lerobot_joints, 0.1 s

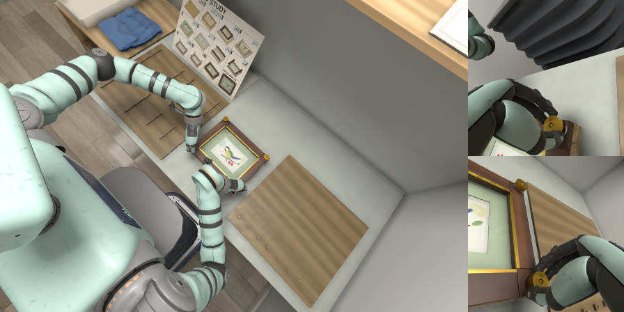R joints 13 15 -38 121 43 -154 143, 360 -159 57, 0 0 -100, 70 -72 0, 17, tips 14 24 105, 21 54 105, 5 55 105. L joints 61 41 -74 91 129 -81 -61, 370 77 57, 0 0 -100, 71 70 0, 16, tips 13 -25 104, 21 -54 105, 5 -55 105. Torso joints 300. Base. Camera 183 -228 871, 31 18 -93, 68 -73 8
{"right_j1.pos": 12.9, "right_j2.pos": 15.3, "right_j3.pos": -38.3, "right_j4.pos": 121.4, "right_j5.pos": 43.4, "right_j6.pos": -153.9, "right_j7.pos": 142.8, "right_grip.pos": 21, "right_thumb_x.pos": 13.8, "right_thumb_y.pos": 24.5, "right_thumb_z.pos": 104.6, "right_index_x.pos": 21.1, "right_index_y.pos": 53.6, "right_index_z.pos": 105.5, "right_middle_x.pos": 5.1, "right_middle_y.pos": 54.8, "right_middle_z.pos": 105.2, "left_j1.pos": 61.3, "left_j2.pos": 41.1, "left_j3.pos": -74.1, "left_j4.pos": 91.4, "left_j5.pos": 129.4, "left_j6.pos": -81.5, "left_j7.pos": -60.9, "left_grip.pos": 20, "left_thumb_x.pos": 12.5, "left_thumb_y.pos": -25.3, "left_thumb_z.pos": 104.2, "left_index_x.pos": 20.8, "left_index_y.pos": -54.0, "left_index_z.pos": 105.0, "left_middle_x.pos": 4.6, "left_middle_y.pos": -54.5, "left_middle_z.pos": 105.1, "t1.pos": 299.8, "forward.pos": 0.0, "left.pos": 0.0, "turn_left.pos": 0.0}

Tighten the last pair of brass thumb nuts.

{"right_j1.pos": 12.7, "right_j2.pos": 15.2, "right_j3.pos": -38.1, "right_j4.pos": 121.6, "right_j5.pos": 43.4, "right_j6.pos": -154.2, "right_j7.pos": 142.7, "right_grip.pos": 2, "right_thumb_x.pos": 13.8, "right_thumb_y.pos": 32.5, "right_thumb_z.pos": 102.5, "right_index_x.pos": 20.1, "right_index_y.pos": 49.6, "right_index_z.pos": 104.5, "right_middle_x.pos": 5.1, "right_middle_y.pos": 51.7, "right_middle_z.pos": 104.2, "left_j1.pos": 61.3, "left_j2.pos": 41.1, "left_j3.pos": -74.1, "left_j4.pos": 91.4, "left_j5.pos": 129.5, "left_j6.pos": -81.5, "left_j7.pos": -60.8, "left_grip.pos": 2, "left_thumb_x.pos": 12.5, "left_thumb_y.pos": -32.3, "left_thumb_z.pos": 102.2, "left_index_x.pos": 19.8, "left_index_y.pos": -49.9, "left_index_z.pos": 104.0, "left_middle_x.pos": 4.6, "left_middle_y.pos": -51.6, "left_middle_z.pos": 104.1, "t1.pos": 299.9, "forward.pos": -0.1, "left.pos": 0.0, "turn_left.pos": 0.0}
